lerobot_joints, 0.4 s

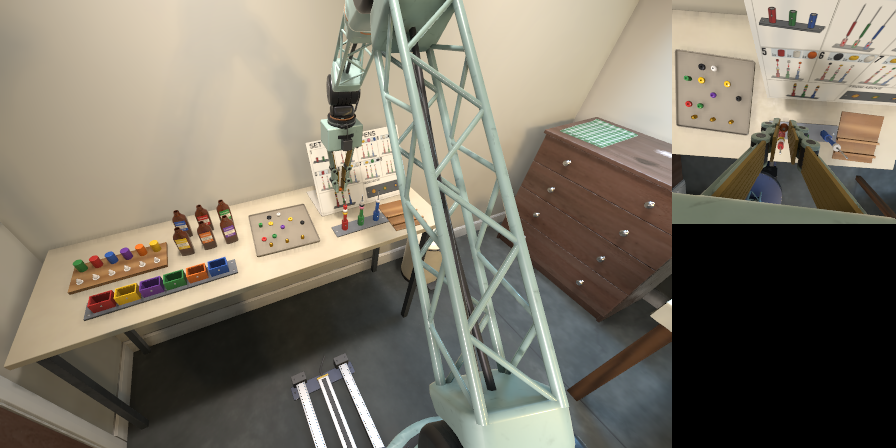R joints 12 47 85 1 47 -10, 897 -185 177, 1 1 -100, -4 -100 -1, 17. Torso joints 146. Camera 57 178 803, 69 -28 -67, -38 -92 0
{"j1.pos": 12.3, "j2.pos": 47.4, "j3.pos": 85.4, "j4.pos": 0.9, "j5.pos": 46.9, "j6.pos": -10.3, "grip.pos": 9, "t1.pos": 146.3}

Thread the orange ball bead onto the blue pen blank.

{"j1.pos": 18.6, "j2.pos": 45.9, "j3.pos": 86.6, "j4.pos": -0.1, "j5.pos": 47.6, "j6.pos": -15.9, "grip.pos": 7, "t1.pos": 146.3}
